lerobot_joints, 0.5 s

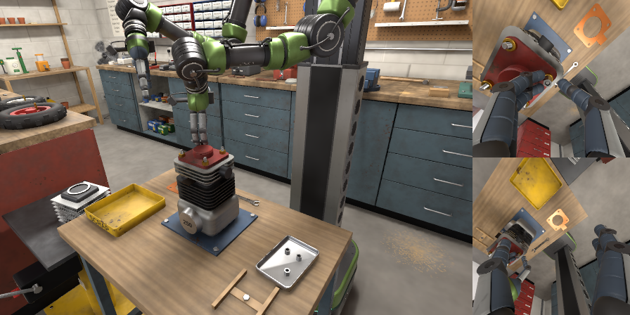R joints 22 15 107 40 -106 121, 535 -335 385, 0 0 -100, -59 -81 0, 126, tips 0 -75 146, 12 74 147, -12 74 147. L joints -34 32 58 38 -104 74, 506 -140 257, 1 0 -100, -82 -57 0, 21, tips 0 19 146, 12 -18 147, -12 -18 147. Torso joints 829. Base. Camera 1027 395 549, -70 -56 -44, -61 79 -4
{"right_j1.pos": 22.4, "right_j2.pos": 15.0, "right_j3.pos": 107.4, "right_j4.pos": 40.5, "right_j5.pos": -106.2, "right_j6.pos": 121.0, "right_grip.pos": 100, "right_thumb_x.pos": 0.0, "right_thumb_y.pos": -74.9, "right_thumb_z.pos": 145.6, "right_index_x.pos": 11.5, "right_index_y.pos": 73.7, "right_index_z.pos": 146.7, "right_middle_x.pos": -11.5, "right_middle_y.pos": 73.7, "right_middle_z.pos": 146.7, "left_j1.pos": -33.6, "left_j2.pos": 32.5, "left_j3.pos": 58.2, "left_j4.pos": 37.9, "left_j5.pos": -103.8, "left_j6.pos": 73.6, "left_grip.pos": 16, "left_thumb_x.pos": 0.0, "left_thumb_y.pos": 19.4, "left_thumb_z.pos": 145.6, "left_index_x.pos": 11.5, "left_index_y.pos": -18.2, "left_index_z.pos": 146.9, "left_middle_x.pos": -11.5, "left_middle_y.pos": -18.3, "left_middle_z.pos": 146.9, "t1.pos": 829.1, "forward.pos": 0.0, "left.pos": 0.0, "turn_left.pos": 0.0}

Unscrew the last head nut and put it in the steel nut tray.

{"right_j1.pos": 22.5, "right_j2.pos": 15.0, "right_j3.pos": 107.4, "right_j4.pos": 40.5, "right_j5.pos": -106.2, "right_j6.pos": 121.0, "right_grip.pos": 100, "right_thumb_x.pos": 0.0, "right_thumb_y.pos": -74.8, "right_thumb_z.pos": 145.6, "right_index_x.pos": 11.5, "right_index_y.pos": 73.6, "right_index_z.pos": 146.7, "right_middle_x.pos": -11.5, "right_middle_y.pos": 73.6, "right_middle_z.pos": 146.8, "left_j1.pos": -33.7, "left_j2.pos": 32.5, "left_j3.pos": 57.9, "left_j4.pos": 37.8, "left_j5.pos": -103.4, "left_j6.pos": 73.4, "left_grip.pos": 16, "left_thumb_x.pos": 0.0, "left_thumb_y.pos": 19.1, "left_thumb_z.pos": 145.6, "left_index_x.pos": 11.5, "left_index_y.pos": -19.0, "left_index_z.pos": 147.0, "left_middle_x.pos": -11.5, "left_middle_y.pos": -18.5, "left_middle_z.pos": 146.8, "t1.pos": 829.1, "forward.pos": 0.2, "left.pos": 0.0, "turn_left.pos": 0.0}
